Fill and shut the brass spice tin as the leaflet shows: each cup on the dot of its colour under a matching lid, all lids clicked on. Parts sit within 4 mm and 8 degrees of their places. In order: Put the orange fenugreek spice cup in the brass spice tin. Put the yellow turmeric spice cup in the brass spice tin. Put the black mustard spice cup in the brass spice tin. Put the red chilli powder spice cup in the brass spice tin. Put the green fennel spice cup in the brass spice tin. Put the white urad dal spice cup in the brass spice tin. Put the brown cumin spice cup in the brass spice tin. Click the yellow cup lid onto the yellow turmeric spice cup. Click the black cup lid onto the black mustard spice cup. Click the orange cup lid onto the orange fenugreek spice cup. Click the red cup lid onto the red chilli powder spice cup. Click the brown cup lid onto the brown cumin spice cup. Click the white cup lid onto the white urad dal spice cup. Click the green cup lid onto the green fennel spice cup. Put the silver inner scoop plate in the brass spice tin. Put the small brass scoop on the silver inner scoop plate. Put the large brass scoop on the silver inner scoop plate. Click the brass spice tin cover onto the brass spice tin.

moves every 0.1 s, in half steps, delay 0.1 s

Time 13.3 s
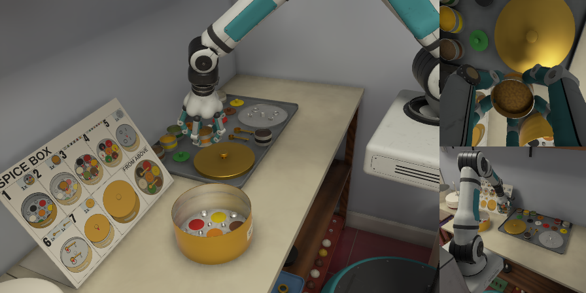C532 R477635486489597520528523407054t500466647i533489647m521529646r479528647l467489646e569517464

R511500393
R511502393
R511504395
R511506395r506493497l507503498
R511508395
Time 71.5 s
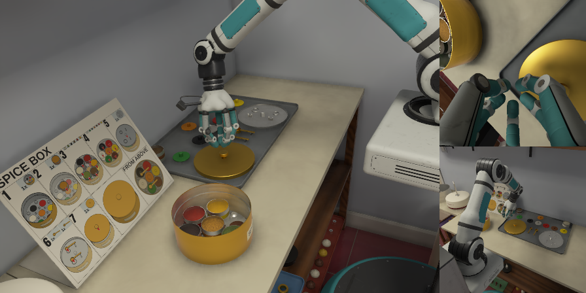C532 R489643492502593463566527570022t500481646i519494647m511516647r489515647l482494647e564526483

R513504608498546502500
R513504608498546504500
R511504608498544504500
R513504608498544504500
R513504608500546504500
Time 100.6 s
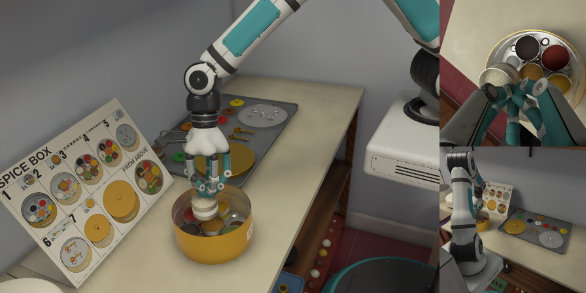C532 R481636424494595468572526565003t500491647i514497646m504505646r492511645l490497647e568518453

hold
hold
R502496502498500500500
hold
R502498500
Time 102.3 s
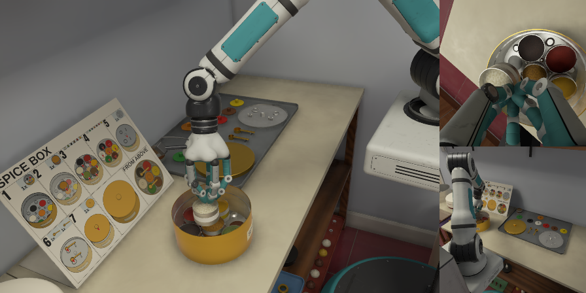C532 R481639423496595468571526566003t500491647i514497646m504505646r492511645l490497647e566519452

R501556488
R501552486
R501544490500500500500
R502538496
R502532498
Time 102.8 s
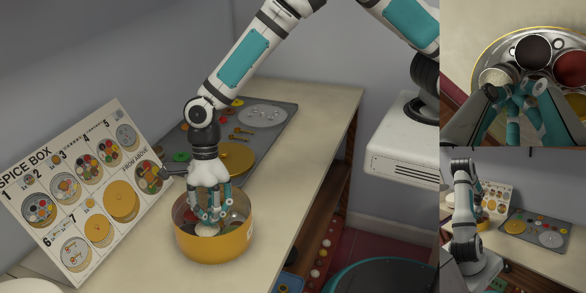C532 R481654420497595468571524566003t500491647i514497646m504505646r492511645l490497647e559526450

R502526498
R502520500
R502514500t500507496i493501496m495493495r503495497l510503494
R504506500t500502499i498500499m498498498r501498499l503501498
Rt500499500i501500500m500501500r500501500l499500500
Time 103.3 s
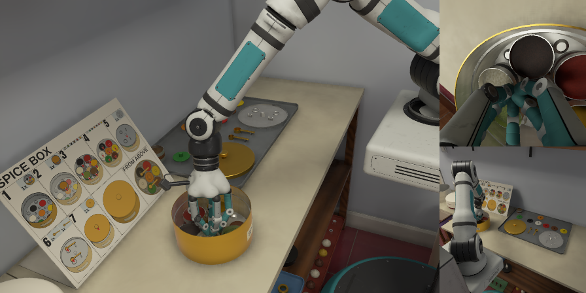C532 R480660420497595468571525566003t500491648i513497645m504505646r492511645l490497647e555530449

R504500500m501501500r500501500
Ri502500501r499501500
Rt500500499i502500501m501501500r499501500l500500499
Rt500498499i505499501m502503500r498502500l498500499
Rt500492499i510497501m505507500r496505500l493498499
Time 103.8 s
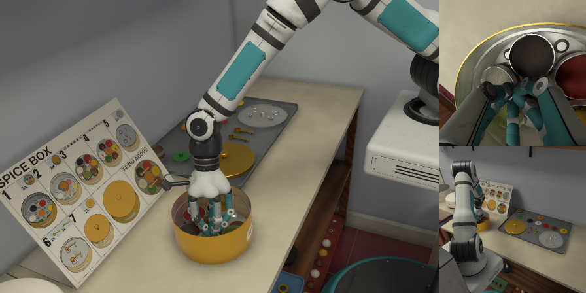C532 R481660420497595468571525566007t500489648i514497645m504506646r491513646l488496648e555530449

Rt500492499i512495502m506508501l494498499
Rt500495499i512494502m506507501l496498499
Rt500499500i511495503m506507502r499501501l499499500
Ri503498501m506507502
Ri498501501m506507503r501499501
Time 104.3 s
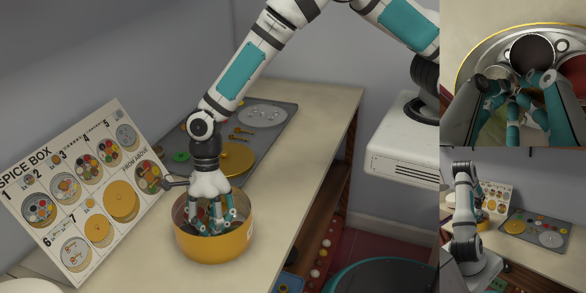C532 R481661420497595468571525566020t500482647i526492646m508512645r487518646l482494647e555530449

Ri497501501m502503502r501498501
Ri497501501m499499500r501498500
R502496500i498501500r502497500
R504484502
R504470504t500499500i500500499r500499500l499500500
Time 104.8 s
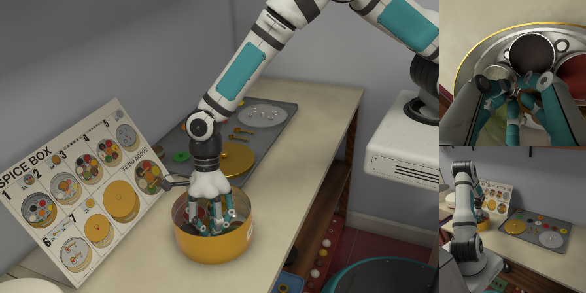C532 R481660420497595468571525566022t500482647i522493647m511516647r489516647l482494647e555530449

R505448511
R504428519500502500500i499500500
R501424530500504500500i498501500
R495432544498508500500
R485456567496518502500i497501500
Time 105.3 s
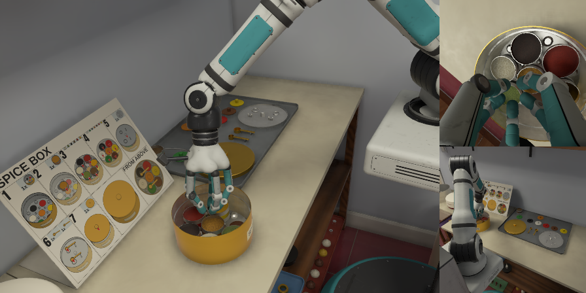C532 R481645425496595468573525564022t500481647i521493647m511515647r489515647l482494647e562522452

R475480586496528502500i497501500
R470494595496532502500
R467498599496534504500
R467500601496534504500
R467502599496534504500
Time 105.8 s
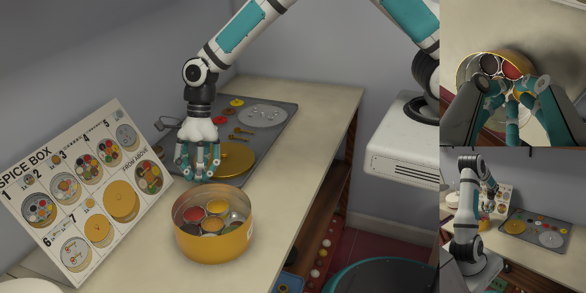C532 R473641447486593466586528543022t500481647i518494647m511515647r489515647l482494647e564521462

R465506599495534506500
R465508599495534506500
R465510599495536506500
R466512597497536506500
R466512597497534506500
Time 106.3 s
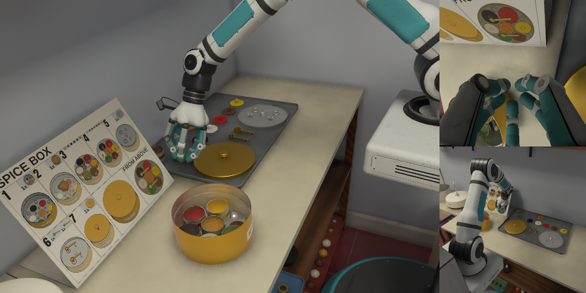C532 R461643477470590469594534508022t500481647i518494646m511515647r489515647l482494647e560526474

R466514597497534506500
R464514597499534506500
R464514595499534508500
R469514587499532508500
R474512578499528506500
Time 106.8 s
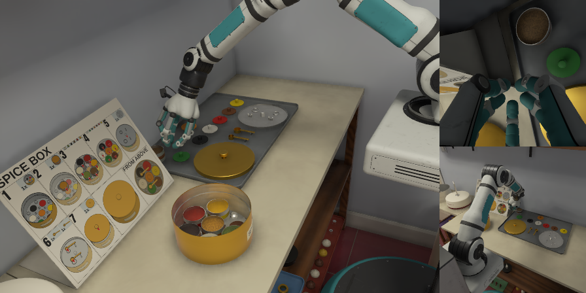C532 R450648504457588479590538478022t500481647i518494646m511515647r489515647l482494647e556534484

R480506556500520504500
R488502533500512502500
R497500514502506502500
R502498504
hold
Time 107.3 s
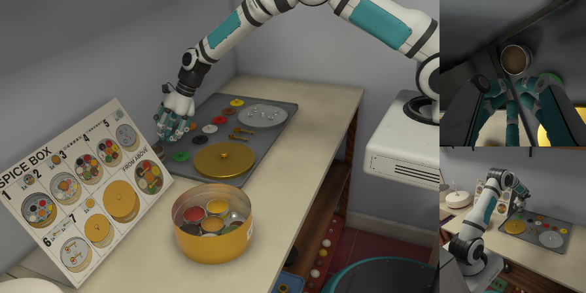C532 R446650515453587485585540466022t500481647i518494646m511515647r489515647l482494647e554540489

hold
R495506506
R489518513
R481536524
R477548530
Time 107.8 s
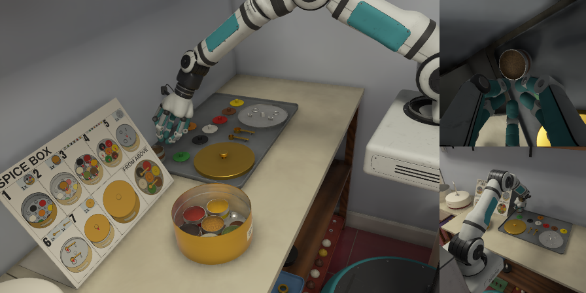C532 R444653517453587485585540466022t500481647i518494646m511515647r489515647l482494647e553542490

R482546520
R493536509
R500526502
R502518500
R502510500
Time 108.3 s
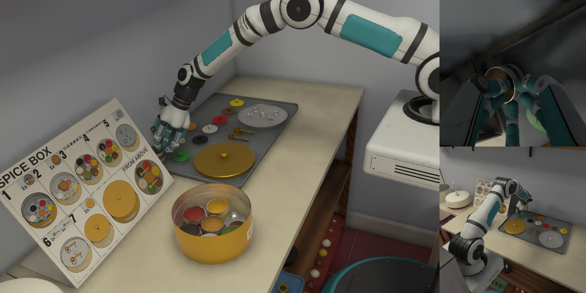C532 R440664521453587485585540466022t500481647i518494646m511515647r489515647l482494647e548553493

hold
hold
Rt500502500i499500500m499499500r502498500l502501500
Rt500506500i496501500m497496500r504496500l505502500
Rr504495500
Rt500506499i495502500m497496500r501499499l506502499
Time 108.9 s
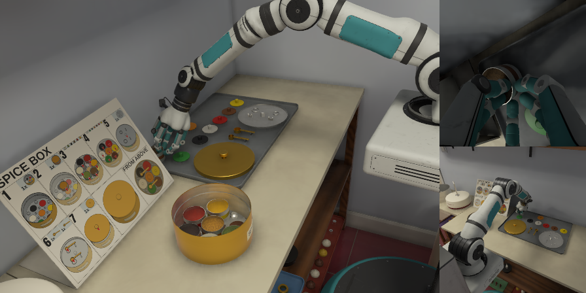C532 R440665521452587485585541466019t500483647i517494647m510514647r490514647l483495647e547554493

Rt500506499i500500499m497496500l507502499
Rt500506499m497496500l507502499
Rt500506499m497495500l507502499
Rt500506500m497495500l507503499
Rt500505499m498498500l509503501
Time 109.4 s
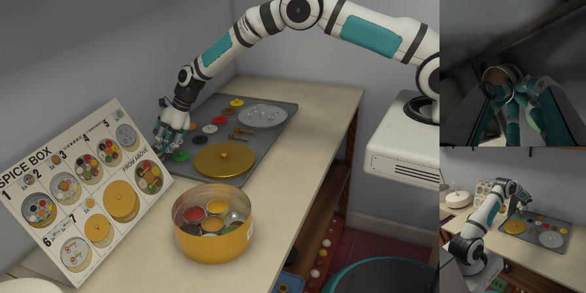C532 R440664521452587485585541466010t500489647i518495647m506509647r491514647l487495648e548554493

Rt500503498i498500499m498497498r500498499l510504500
Rt500506496i494501497m494492494r503495497l509503493
Rt500509494i490503495m492489492r506491495l513504488
Rt500508495i492502496m495493494r504493496l510504489
Rt500508495i491502496m495493495r505493496l511504491
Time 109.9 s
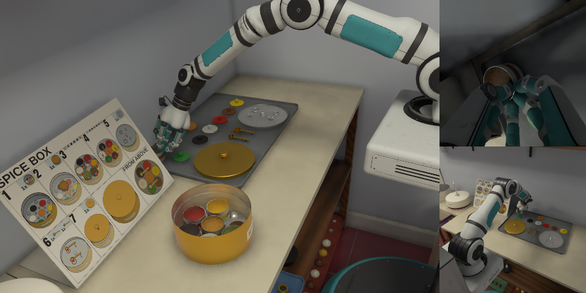C532 R440664521452586485585541466005t500490648i516495646m504506646r491512646l490497650e548554493

R502502498t500509495i491502496m495492495l512504492
R502500498i490501495m494492494r506493495l513505492
hold
hold
R502490500i492501496
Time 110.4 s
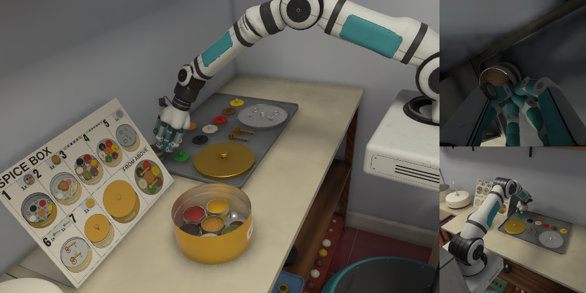C532 R440664521452587485585541466003t500491647i514497645m504505645r492511645l490497648e548554493

R502480500r504493496
R502456500t500506497i496499498m496495497r503496498l509503495
R504436498
R510418497500496500500t500507496i495500497m496494496r503495497l510503494
R519414492500488500500i493500497m495493495r504494496l511503493
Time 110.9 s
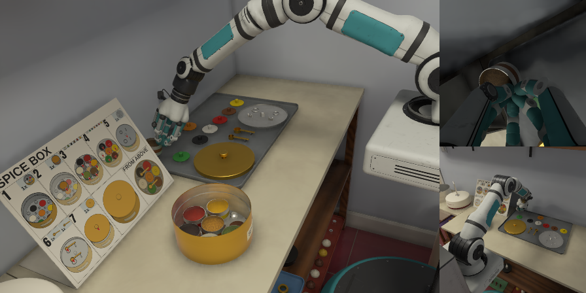C532 R440657521452587485585541466003t500491647i514497645m504505646r492511645l490497648e550549492

R534424485500472498500t500508495i492501496m494492494r504493496l512504492
R551444475500456496500t500509495l513504492
R559460470500450498500
R564472469500446498500
R564476467500444496500
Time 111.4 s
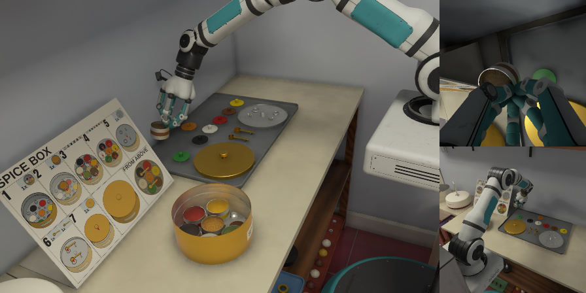C532 R451638515460587473592540492003t500491647i514497645m504505646r493511645l490497647e557537491

R564478467502446496500
R564478467502446498500
R562478466502444498500
R562478466502444498500
R560478464502446498500
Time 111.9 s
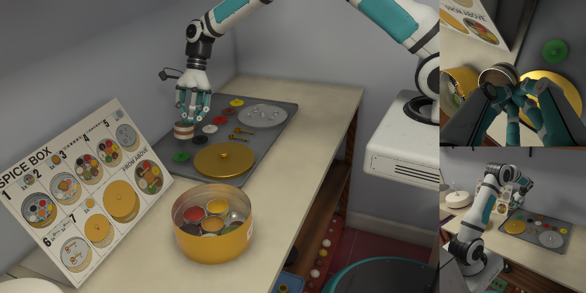C532 R468632505480589459584537540003t500491647i514497645m504505646r493511645l490497647e562530489

R555482460502446498500
R549484457502444498500
R545486456502444498500
R541488454502446498500
R536492449502446498500
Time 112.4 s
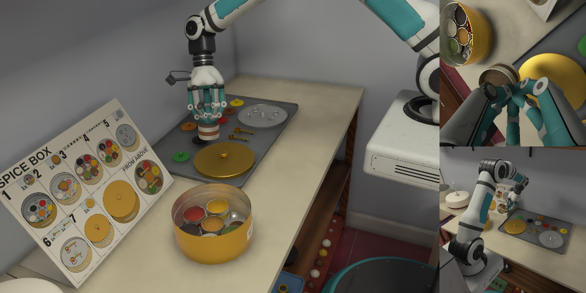C532 R483628494503590458553535577003t500491647i514497645m504505646r493511645l490497647e564525483

R528494447502446500500
R524496444502446502500
R520498442504446500500
R514500439504448500500
R509504437502448502500
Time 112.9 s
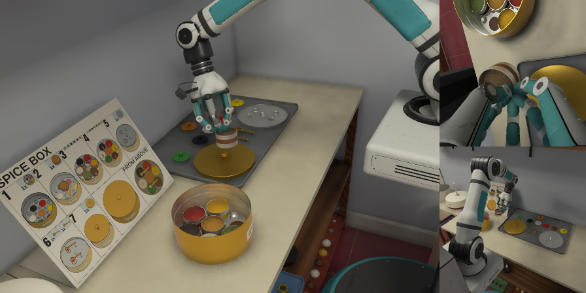C532 R490627480522592467507532594003t500491647i514497645m504505646r493511645l490497647e564523475

R503506434500446502500
R499508430502446502500
R496510427502448502500
R494512427500448502500
R491512429500448504500
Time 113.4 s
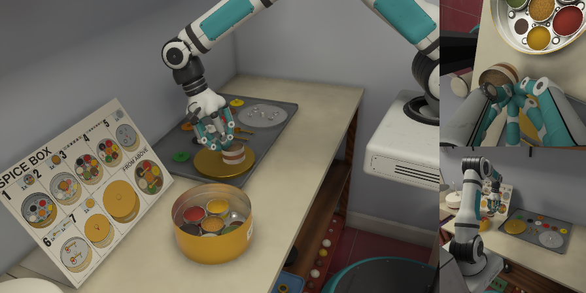C532 R491629461533593484459530586003t500491647i514497645m504505646r493511645l490497647e560524463

R492512427500448504500
R492512427500446504500
R494512427500446504500
R493510429500448504500
R495510433500452504500
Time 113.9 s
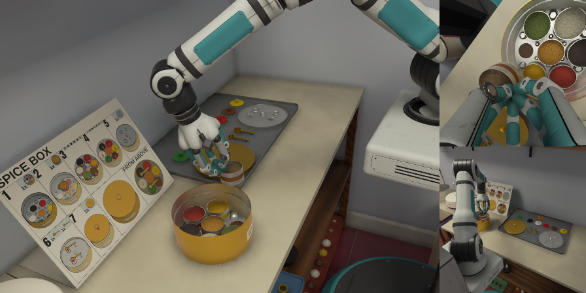C532 R488634441534594502421528554003t500491647i514497645m504505646r493511645l490497647e557528450

R497508449500464502500
R497504468500478502500m494491493
R499500486498488502500
hold
hold
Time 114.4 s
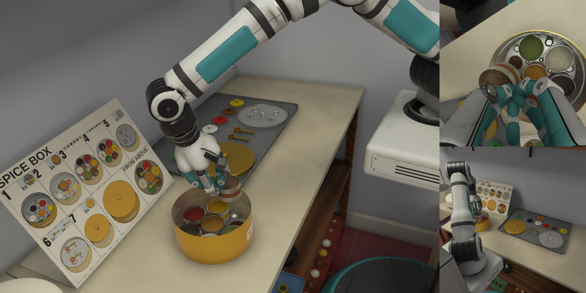C532 R486636429531595511408526528003t500491647i514497645m504505646r493511645l490497647e556530443

hold
R504508500502502500500
R504522500504500502500
R508540501506500505500
R510552503506500505500
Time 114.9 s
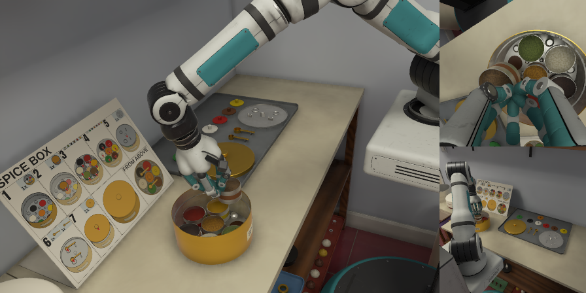C532 R486639429530595512408525529003t500491647i514497645m504505646r493511645l490497647e556531442

R515556506504500502500
R517554506502500502500
R513546505
R506538503
R504532500
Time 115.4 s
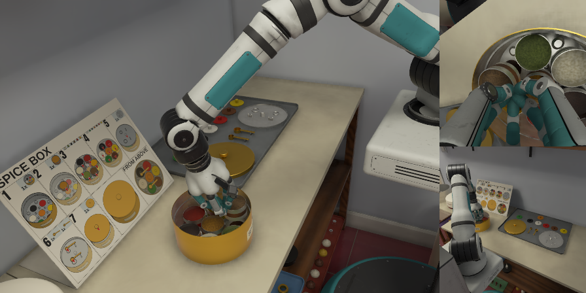C532 R489653431528595515407522529003t500491647i514497645m504505646r493511645l490497647e553534441

R504526500
R504520500
R502514500t500506496i494501497m496494495r503495496l510503494
R502506500t500502499i498500499m499498499r501498499l503501498
Rt500499500i501500500m500501500r500501500l499500500
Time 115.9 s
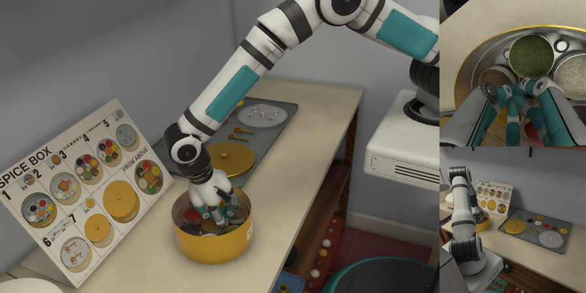C532 R489661431528595515407522529003t500491647i514497645m504505646r493511645l490497647e550538440

Rm501501500
Ri501500500r499501500
Rt500500499i501499500m501502500r499501500l500500499
Rt500498499i503499500m503504501r498502500l498500499
Rt500492499i507497500m506509501r497505500l493498498
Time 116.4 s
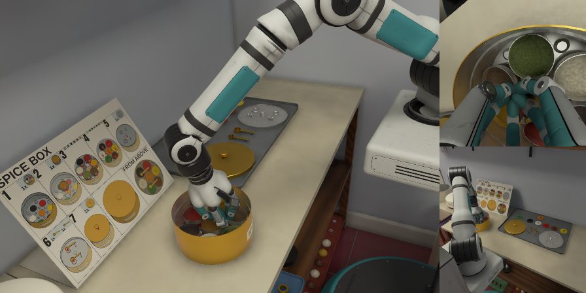C532 R489661431527595515407522529006t500489647i515497645m504506645r491513646l488496648e550538440

Rt500491499i506497501m508511502r497504501l493498498
Rt500493500m509512503l495498499
Rt500499500i501499501m509512504r499500501l498499500
Rm508511505l501500501
Ri498500500m508511505r501498500
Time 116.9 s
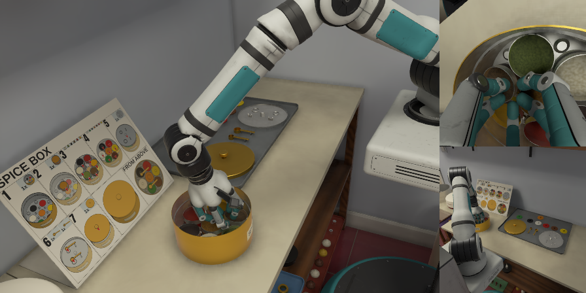C532 R489661431528595515407522529020t500480646i522493646m508511643r488517646l482494646e550538440

Ri498500501m503503503
Ri498500501m498496500
R502496500i500500501m499498500r501499500l502501500
R502488500t500504501i497501500m497496499r503497500l504501500
R504478500i495502499m496495499r503496500
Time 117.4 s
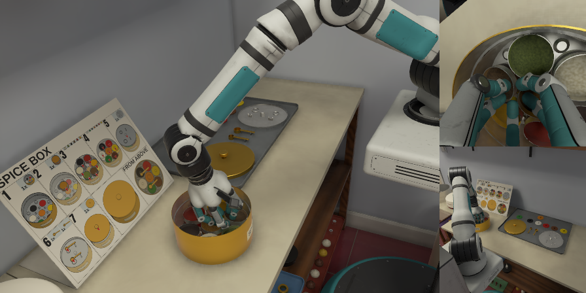C532 R489661431528595515407522529023t500482646i520494647m513517647r489515646l483494647e550538440

R508476503500500496500t500504500
R513480505501500490500t500501500i497501500m498497500r500499500
R515490506502502484500t500501500i497501500m498498500r500499500
R517496506502502482500
R517502508502502484500
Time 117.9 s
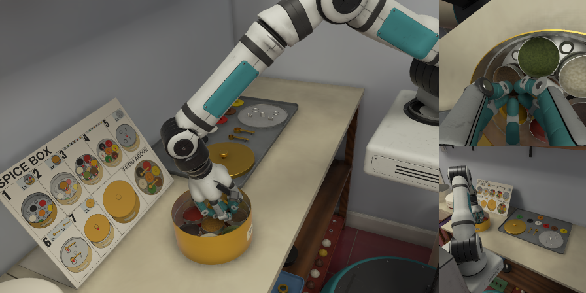C532 R491657431534593515409528530014t500486647i515495647m509513647r491512647l487495647e550538441

R515504506499500488500
R512508503499500494500
R508512501
R508512503
R508508503
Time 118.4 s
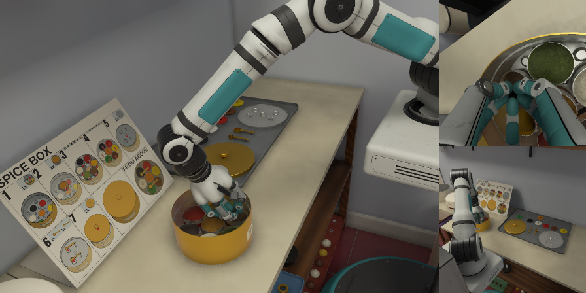C532 R495659433543589515412537531012t500486647i513496646m508512647r491511647l487495647e548541441

R512504503
R512498503
R506486501
R496472498
R483454494501500506500
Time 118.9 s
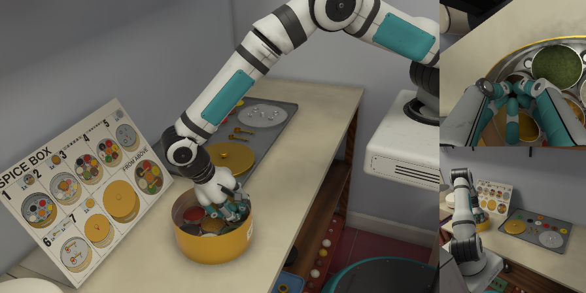C532 R496659433542589515412537531012t500486647i513496646m508512647r491511647l487495647e549540441

R469440489501498512500
R463434486498498518500
R463434486498500518500
R473450489499500514500
R483468494499498510500
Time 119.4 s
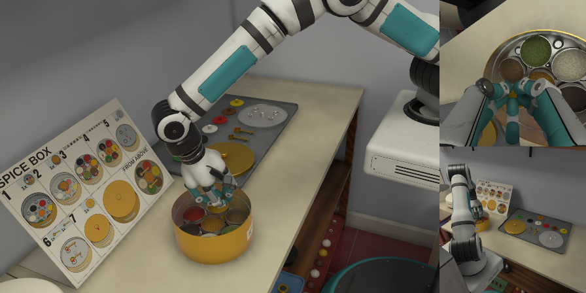C532 R488644430532594515408526530012t500486647i513496646m508512647r491511647l487495647e553533441

R492484497
hold
hold
hold
R505498513t500498500i501499501m501501500r500501500l499500500
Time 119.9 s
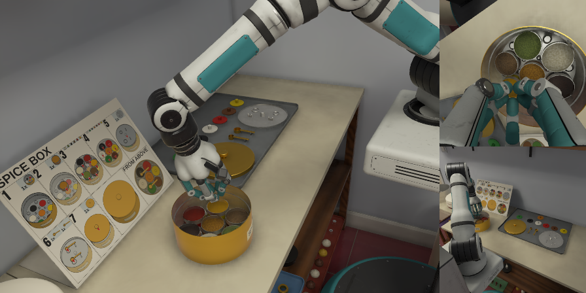C532 R485640429528595515407522529012t500486647i513496646m508512647r491511647l487495647e555532441

R505500529500496500500t500495500i505498501m503504500r498504500l496499500
R506502553500490500500t500494500i505498500r497504500l495499500
R506504575500486500500
R508504591500484498500l497499500
R510504600500484498500
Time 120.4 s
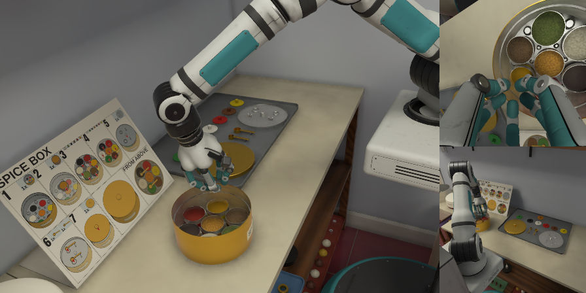C532 R486641443527595517405523521022t500481647i518494646m511515647r489515647l482495647e556530446

R509506602500482500500
R509506602500482498500
R509504602502482498500
R509506602502482498500
R509506602502482500500
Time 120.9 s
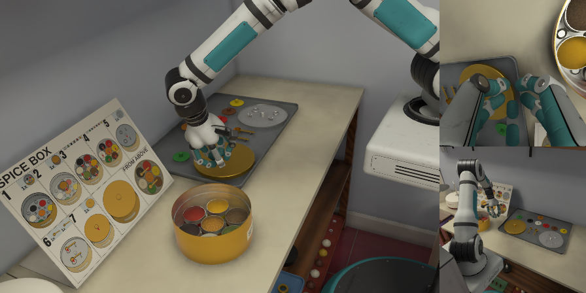C532 R487643471525594521403525505023t500480647i518494646m511516647r488515647l481494647e557528457

R509506604502482500500
R509504604500482498500
R511506602500482498500
R509506602502482498500
R509506602502482498500
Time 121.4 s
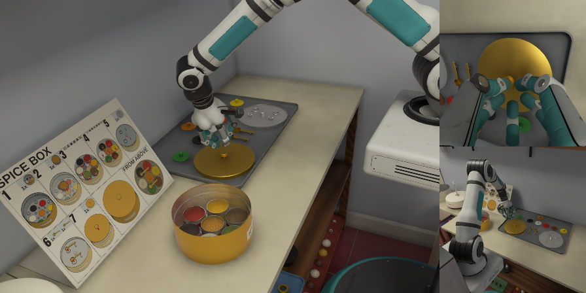C532 R489646499523594525404526489023t500480647i518494646m511516647r488515647l481494647e557528468

R509506602502482500500
R509504604502482500500
R509504602502482498500
R509506602502482498500
R509506602502482500500
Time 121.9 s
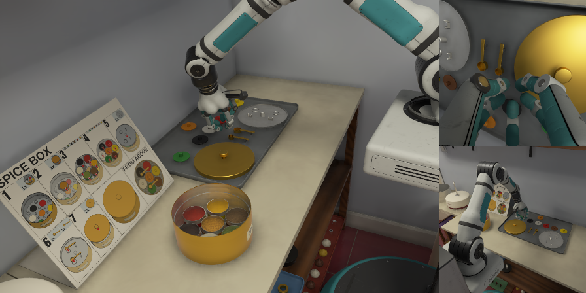C532 R491648528520593530408528472023t500480647i518494646m511516647r488515647l481494647e558531480

R511506604502482500500
R511506604502482500500
R509506602502482500500
R509506602502482498500
R509506602502482498500
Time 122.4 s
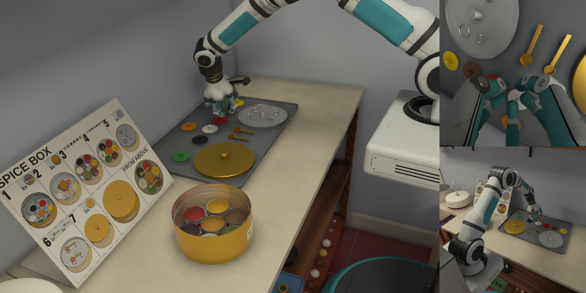C532 R493650554515593533414529459023t500480647i518494646m511516647r488515647l481494647e558536492

R509506602502482500500
R509506602502482500500
R511506604502482500500
R509506602502482500500
R508504593504484500500
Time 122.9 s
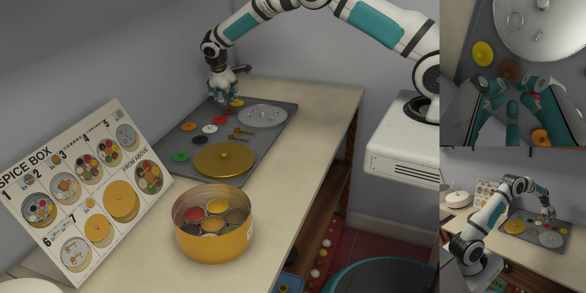C532 R495652585510593536423530443023t500480647i518494646m511516647r488515647l481494647e559546505

R507504581504486500500
R506502557502490500500
R504500535502494500500
R504498517
hold
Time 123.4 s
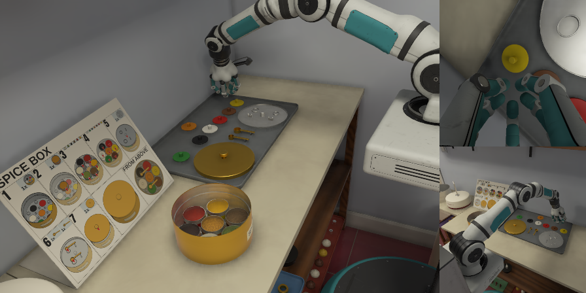C532 R496654602507592538429532437023t500480647i518494646m511516647r488515647l481494647e561556514

hold
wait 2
R500498498
hold
R500498498
hold
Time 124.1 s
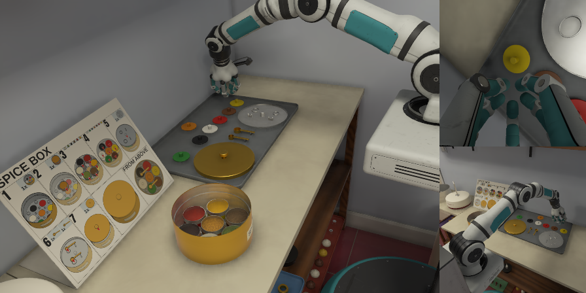C532 R495654602507592539429532437023t500480647i518494646m511516647r488515647l481494647e561556514

hold
hold
R512506505
R523516514
R537530528
R545542535
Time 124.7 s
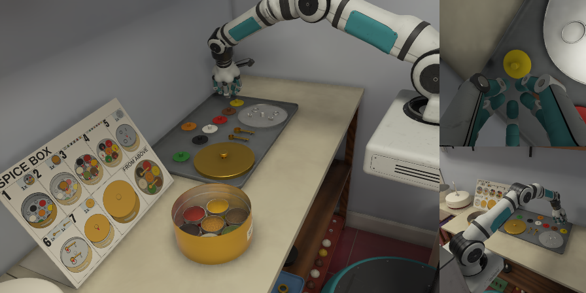C532 R498656604507592539429532437023t500480647i518494646m511516647r488515647l481494647e561557515

R535544528
R519540514
R508528505
R504522498
R500510498
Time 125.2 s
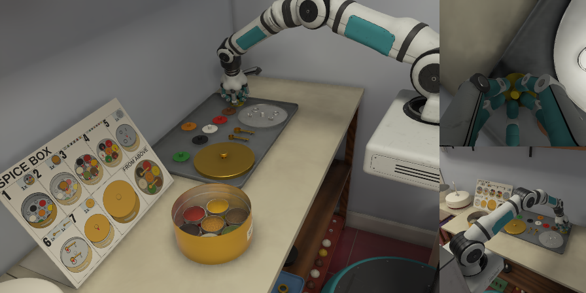C532 R505667610507592539429532437022t500480647i518494646m511515646r488515647l481494647e563562519

hold
Rm502503502
Rt500503500i499501500m501502502r501499500l502501500
Rt500506500i496502500m499499502r503496500l505502500
hold
Rt500506500i495502500m499498502r503496500l505502500
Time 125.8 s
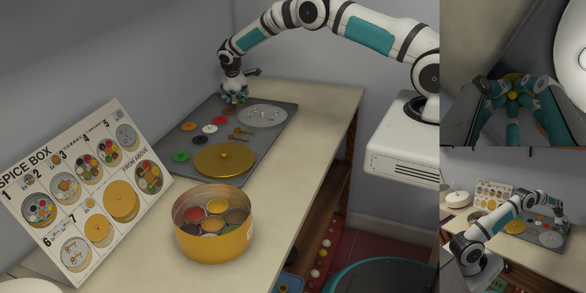C532 R504668610507592539429532437016t500484647i517495647m509511645r490514647l484495647e563563519

Rt500501500i495502500m498498501r504496500l506502500
Rt500501499i495501500m501502501r503496500l501500500
Ri495501500r501499500
Rt500504498i497501498m498499499r502497498l505502497
Rt500508497i494502496m495494497r505494496l510503495
Rt500511495i490504493m493490494r508490493l515505492
